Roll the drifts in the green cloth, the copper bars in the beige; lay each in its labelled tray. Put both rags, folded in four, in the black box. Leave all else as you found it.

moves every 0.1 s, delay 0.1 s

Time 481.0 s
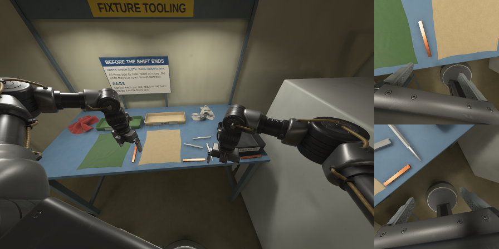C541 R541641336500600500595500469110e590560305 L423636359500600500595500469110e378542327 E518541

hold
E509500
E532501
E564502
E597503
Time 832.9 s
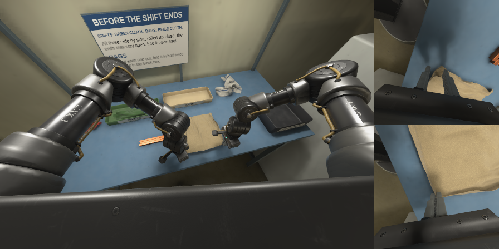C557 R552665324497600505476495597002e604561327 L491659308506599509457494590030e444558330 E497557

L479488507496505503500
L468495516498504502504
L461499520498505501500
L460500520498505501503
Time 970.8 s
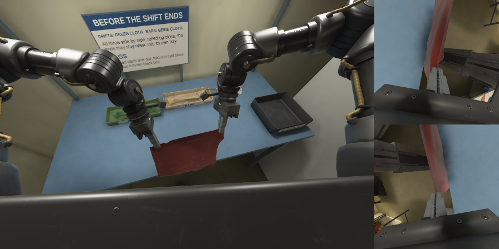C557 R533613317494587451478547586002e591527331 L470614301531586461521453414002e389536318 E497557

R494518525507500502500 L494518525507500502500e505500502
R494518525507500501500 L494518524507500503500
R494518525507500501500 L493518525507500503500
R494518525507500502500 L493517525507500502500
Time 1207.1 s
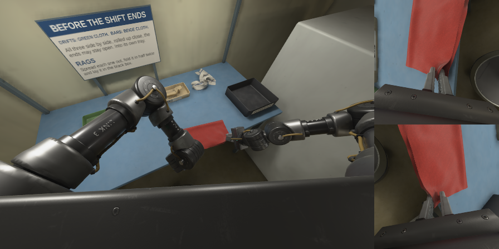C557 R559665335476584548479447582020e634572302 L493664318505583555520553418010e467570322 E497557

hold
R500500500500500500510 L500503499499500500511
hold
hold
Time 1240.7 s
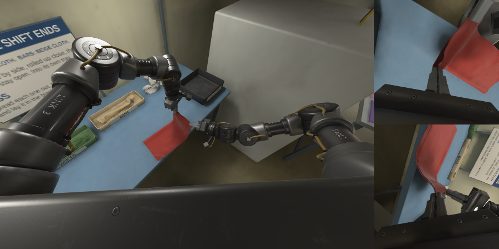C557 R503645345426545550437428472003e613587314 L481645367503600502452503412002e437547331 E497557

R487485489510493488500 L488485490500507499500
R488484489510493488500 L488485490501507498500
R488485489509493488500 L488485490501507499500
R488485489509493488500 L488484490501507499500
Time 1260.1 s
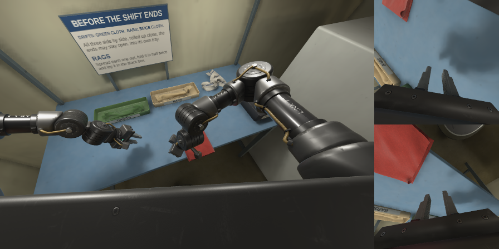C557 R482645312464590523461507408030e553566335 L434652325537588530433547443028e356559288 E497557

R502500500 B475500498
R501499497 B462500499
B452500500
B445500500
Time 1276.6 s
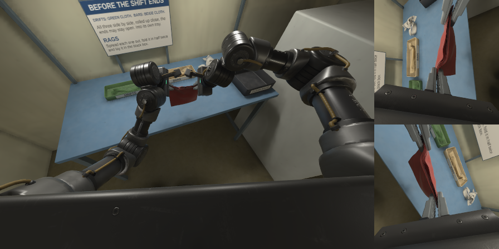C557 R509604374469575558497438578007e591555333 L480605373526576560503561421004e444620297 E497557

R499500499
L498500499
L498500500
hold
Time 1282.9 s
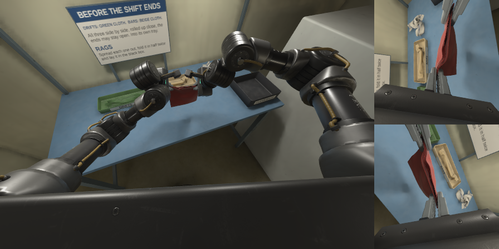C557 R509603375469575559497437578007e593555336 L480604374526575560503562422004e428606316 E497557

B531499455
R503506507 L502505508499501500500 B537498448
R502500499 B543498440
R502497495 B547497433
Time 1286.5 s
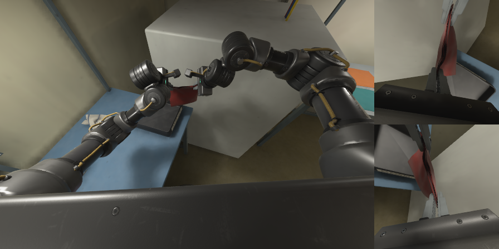C557 R509605374469575558497438578007e591555333 L480605373527576559503561421004e427606311 E497557

hold
hold
hold
hold
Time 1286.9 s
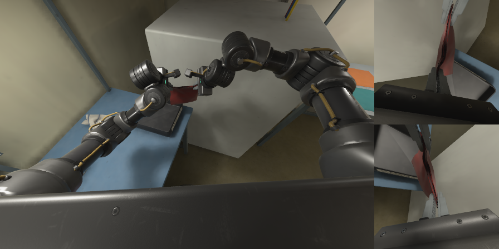C557 R509605374469575558497438578007e591555333 L480605373527576559503561421004e427606311 E497557

hold
hold
hold
hold
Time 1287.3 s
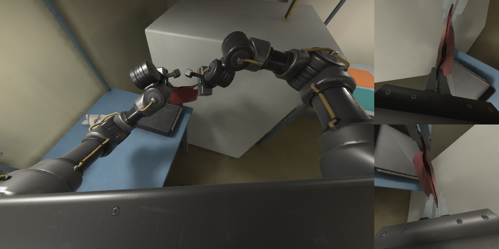C557 R509605374469575558497438578007e591555333 L480605373527576559503561421004e427606311 E497557

hold
hold
hold
hold
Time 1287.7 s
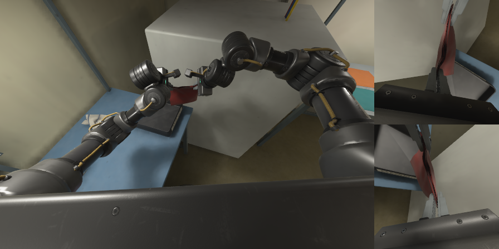C557 R509605374469575558497438578007e591555333 L480605373527576559503561421004e427606311 E497557

hold
hold
hold
R498501500 L498501501
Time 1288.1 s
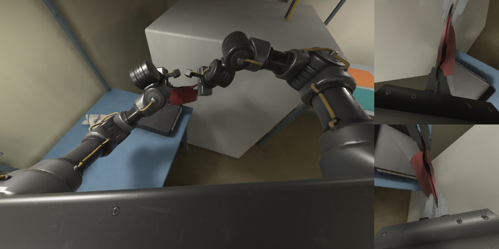C557 R509605374469575558497438578007e591555333 L480605373527576559503561421004e427606311 E497557

R485502502499504500500e481488506 L486502506499503501500e505510493
R472503504498507500500e463475510 L474503512498507501500e511516488
R464502506498509500500e453470510 L466505515498508501500e515516487
R463503506498509500500e451472506 L464505516498508502500e516511491
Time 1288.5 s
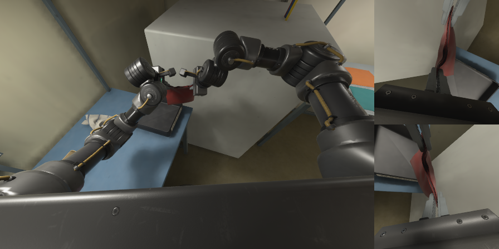C557 R501605375472576559502439579007e578547336 L472606377530577556497560420004e430611307 E497557

R464503506498509500500e449473503 L466505516498508502500e517506495
R467502506497509500500e450481500 L468504516499508502500e514500500
R467502505497509501500e452492498 L468504515499507502500e511496503
R466504505498509501495e452493495 L466504516498507502500e509492506
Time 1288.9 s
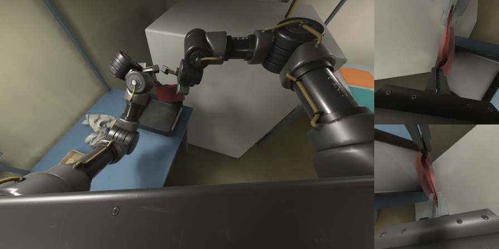C557 R487606378480578559513442581007e557539337 L458608384535579550486557419004e437612306 E497557

R464504505498509500500e450491492 L465505516498508502500e506489509
R467504505498508500500e455496491 L469505514498508502500e505488510
R480510504498505500500 L481511510e508495504
R495518504 L495518506499501502500e512502497
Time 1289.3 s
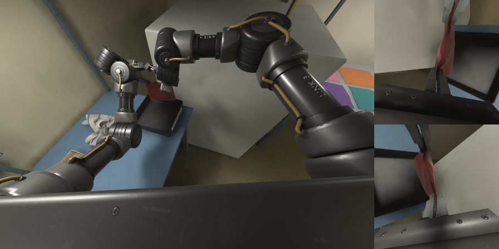C557 R473609380487580558523445580005e539538333 L445610390539581543476554420004e441607310 E497557

R503522504498500501500 L503522503498500502500e513505494
R504522504 L504521503e513505494
R502522503498500501500e504519502 L502522503499500501500e512505495
R500522503 L500523503499500501500
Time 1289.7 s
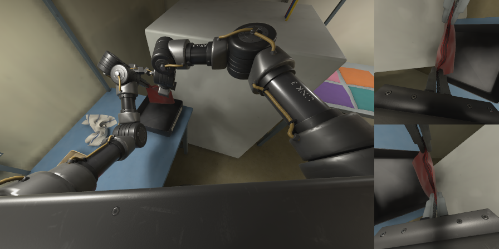C557 R472618382487581557524447581005e538545334 L444619391538583541475552419004e446609307 E497557

R500522503498500501500 L500522503498499501500
R501521502 L501521503
R502512502 L502512501
R501505500 L501505500
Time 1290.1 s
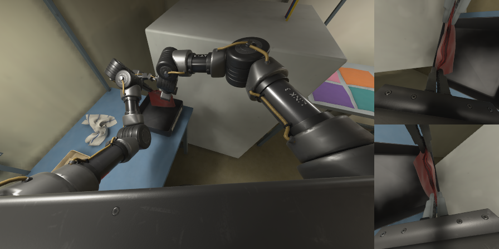C557 R473626384486583555524449583005e540551334 L445628393537584540475550417004e449610306 E497557

hold
hold
hold
L500500500499501500500
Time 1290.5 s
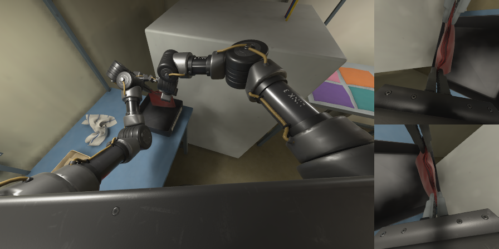C557 R473627384486582555524449583005e540551334 L445628393537584540475550417004e449610306 E497557

hold
hold
hold
hold
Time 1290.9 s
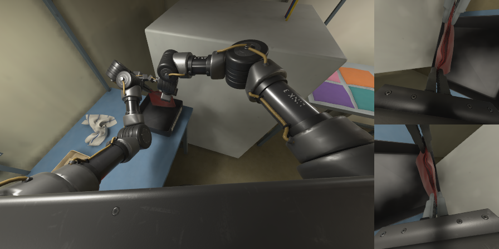C557 R473627384486583555524449583005e540551334 L445628393537584539474550417004e448610306 E497557

hold
hold
hold
hold
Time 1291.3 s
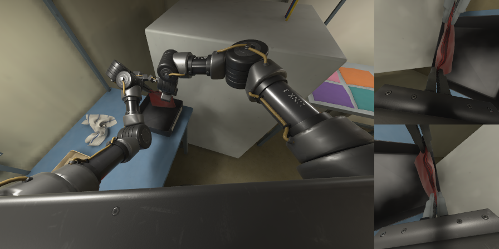C557 R473627384486582555524449583005e540551334 L445628393537584539474550417004e449610307 E497557

hold
hold
hold
hold
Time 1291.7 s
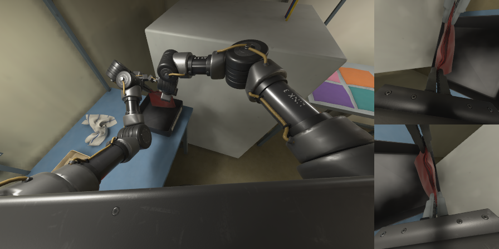C557 R473627384486582555524449583005e540551334 L445628393537584539474550417004e449610307 E497557

hold
hold
hold
hold
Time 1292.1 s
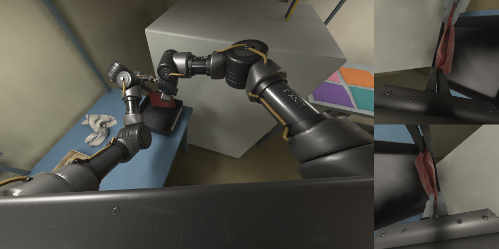C557 R473627384486582555524449583005e540551334 L445628393537584539474550417004e449610307 E497557

hold
hold
hold
hold
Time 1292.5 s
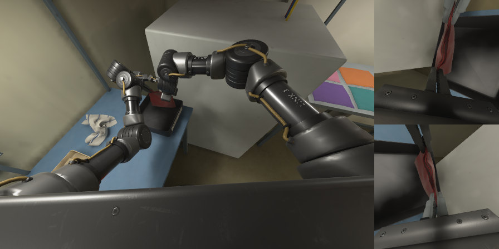C557 R473627384486582555524449583005e540551334 L445628393537584539474550417004e449610307 E497557

R500502500 L500501499
R500508499499500500500 L500506499
R499514498 L499512498
R499517498499500501500 L499516498499500501500
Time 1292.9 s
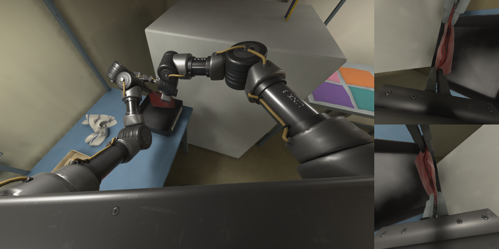C557 R472629383486583554524450583005e539553334 L445630393537584539474550417004e449611306 E497557

R499518497499500501500 L499516497
R498514495 L499513495499500500500
R497510492499500500500 L498509492499500500500
R497508490 L497508490
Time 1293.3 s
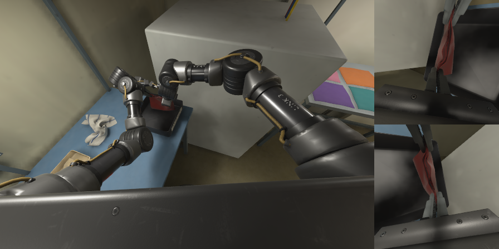C557 R472636381486584553524451584005e539557333 L444636390537585538474548416004e450613303 E497557

R497508489499500500500 L496508489499500501500
R497508490499500501500 L497507490
R498508490 L497508490499500500500
R498509490499501500500 L497509490499500500500
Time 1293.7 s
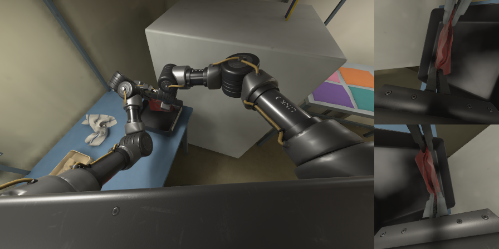C557 R471639377485584552525452584005e538559333 L443639386536586537474547416004e449616300 E497557

R497510489498500500500 L497511489
R496511489 L496511488499500500500
R496511488 L496511488
R497511488 L497511489499500501500
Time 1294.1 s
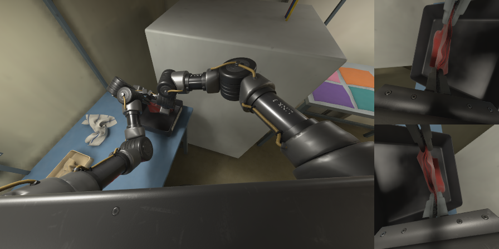C557 R469643372485585551525453585005e537563332 L441644381536586536474546415004e449620296 E497557

R497511489499500500500 L497511489499500501500
R497511489e496504498 L497511488
R497511488499500501500 L496511488499500500500
R496511487 L496511488
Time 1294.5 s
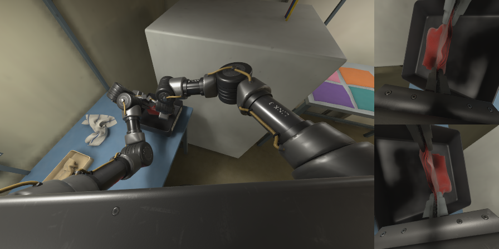C557 R468648367484585550525454585005e536565331 L440648376535587535474545415004e449623292 E497557

R497512488499501500500 L496511488499500500500
R497511488 L497511488
R497511488499500500500 L497511488499501501500
R496511489 L497511489498501501500
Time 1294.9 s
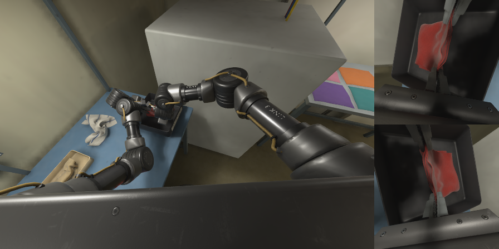C557 R466653362485586549525455586005e534569330 L439653371535587534474544414004e450626287 E497557

R497511490498500501500 L497511490498500501500
R497511491 L497511491
R498510491498500501500 L497511491498500500500
R498510491 L498510491498500500500
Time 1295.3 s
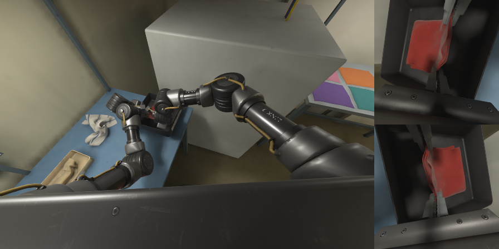C557 R465657358484587547525457587005e533572329 L437657367535588532473542413004e450628284 E497557

R498510491498500500500 L497509491498500501500
R498506494 L498506494
hold
R500500500
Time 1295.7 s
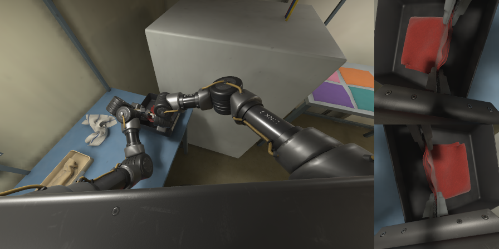C557 R464660356484587546525459588005e532574328 L437660365534589531473540413004e449630282 E497557

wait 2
L500501500
hold
Le496500501
hold
R500501499 L500501499e494501501
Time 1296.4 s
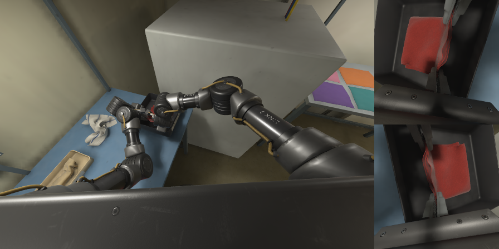C557 R464660356484587546525459588005e532574328 L437660365534589531473540413004e448630283 E497557

R499502497 L499502496501500500500
R498504494501500500500 L498503494
R498504493 L499504493
R499503494501500500500 L499504494
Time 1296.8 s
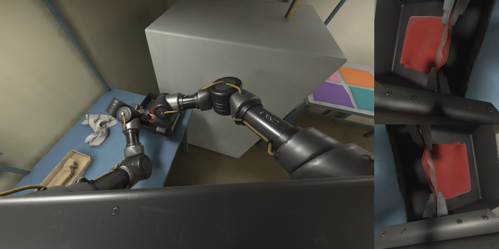C557 R464660354484587547525458587005e532575327 L436660363534588532473541413004e448631281 E497557

R500502497 L499503497500500500500
hold
hold
L500501500500500500500
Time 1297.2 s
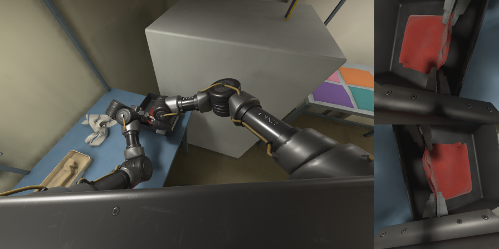C557 R464661353484587547525457587005e531576327 L436661362534588532474542413004e448631280 E497557

hold
hold
hold
R500501500500500500510 L500501500500500500510
R500501500500500500504 L500501500500500500505
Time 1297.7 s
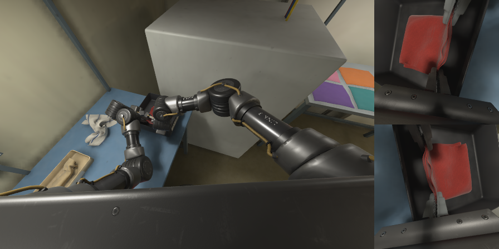C557 R464661353484587547525457587010e531576327 L436661362535588532474542413008e449631280 E497557

R500500500500500500506 L500501500500500500508
hold
L500499500
hold
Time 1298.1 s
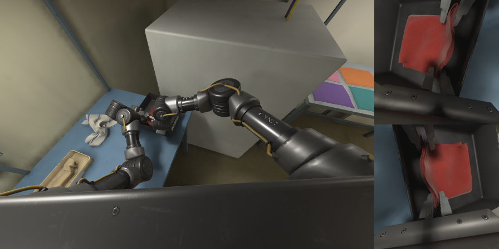C557 R464661353484587547525457587016e532576327 L436661362535588532474542413016e449631280 E497557

R500500499500500500508 L500500500500500500508
hold
hold
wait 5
R500499500 L500498500
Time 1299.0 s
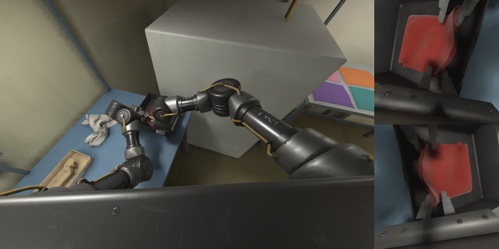C557 R464661353484587547525457587024e531576327 L436661362535588532474542413024e449631280 E497557

R500495500e498494501 L500495500
R500491500 L500492499
R500490500 L500490499e499500500
R500490500 L500490499e499500500
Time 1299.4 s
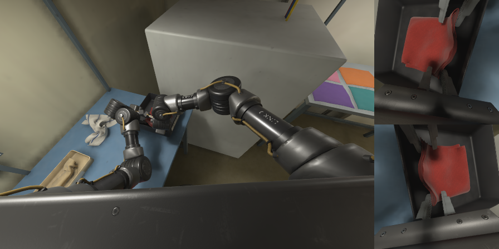C557 R464658353484587547525457587024e531573328 L436658362535588532474542413024e448631280 E497557

R500490499 L501490500e497500501
R500487499 L500487500e494500502
R501480500 L500480501
R501474501501500500500 L500474501501500500500
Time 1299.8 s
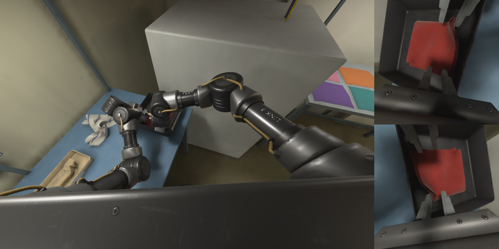C557 R464651353484587547525457587024e532569329 L436652362535588532474542413024e445631281 E497557

R500472501 L500471501
R501471501502500499500 L498471502502500499500
R504473499e498477503 L495473507503500499500
R505473498e500472504 L493475512504500499500
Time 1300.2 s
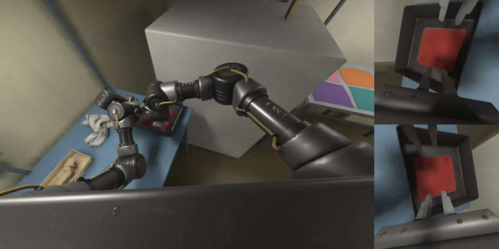C557 R464639353484586549525455586024e532561331 L435640364535587535474545415024e441629285 E497557

R507473498501501500500e500468503 L492475513505499500500e504490515
R507473498502501500500e499466502 L491475513505499500500e512489515
R507473498502500499500e499465500 L492475513505499500500e516487516
R506478498e499470499 L493479511504499500500e513488515
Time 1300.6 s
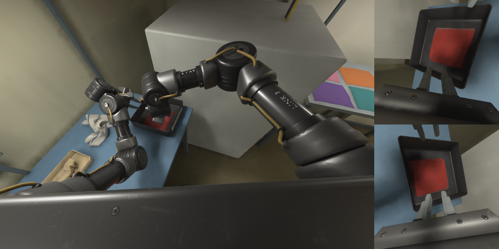C557 R467627352485584551525453585024e532547332 L431629369535584541475551418024e445624292 E497557

R503488499 L496488506503500500500
L499497502501500500500
hold
hold
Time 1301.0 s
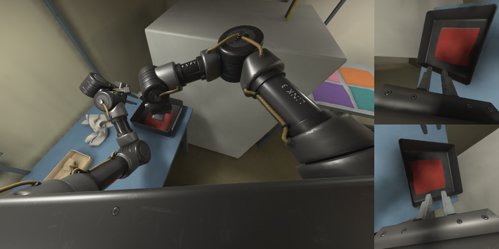C557 R468624352485585551525453585024e532543331 L430625371535583543475553419024e446622294 E497557

hold
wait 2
L501500499
hold
hold
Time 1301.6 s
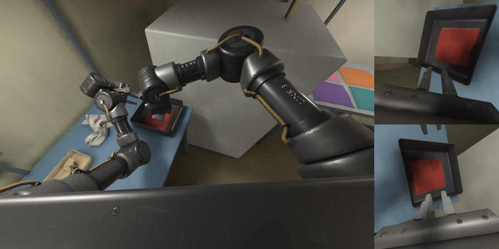C557 R468624352485585551525453585024e532543331 L430625371535583543475553419024e446623293 E497557

hold
B503500503
B514500514
B529501529
R498503504500500500500 L497504504e504498500 B542502542
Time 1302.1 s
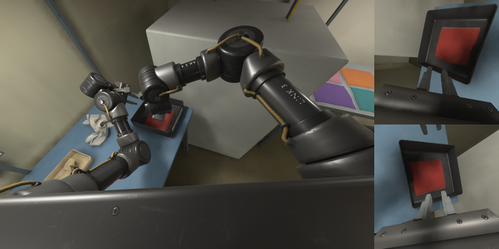C557 R468623353485584552525452584024e529543336 L430624371534583544475553419024e444623297 E497557

R497504506 Le505498501 B546502545
B543502542
L500499498 B533501532
B516500515
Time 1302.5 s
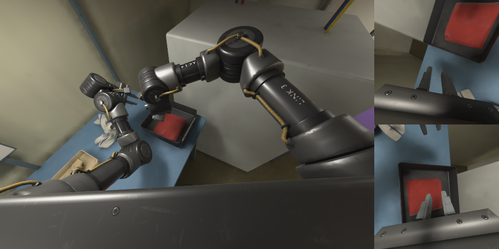C558 R468625351485585551525453585024e531543330 L430626370535583543475552418024e448622292 E497557

R503497493 L503495494 B503500508
L504496493 B499500513
L502497495 B499500526
R498501501 L497502501 B500500538
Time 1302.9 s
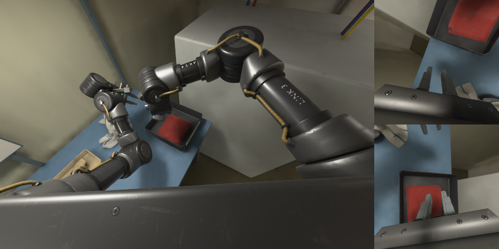C557 R468624352485584552525452584024e529543333 L430625371535583544475553419024e446622294 E497557

B500500548
R497502502 B500500557
R499499498 B500500564
L500497495 B500500569
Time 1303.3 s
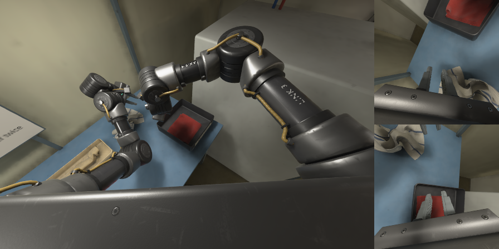C557 R468625351485584551525453585024e529543331 L430626370535583543475552419024e446622291 E497557

B500500574
B500500578
B500500578
R499501500 B500500577
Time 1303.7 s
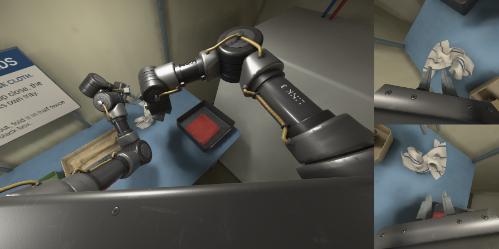C557 R468624352485584552525453584024e528543332 L430626370535583543475553419024e445622292 E497557

B500500572
B500500568
B500500562
B500500554
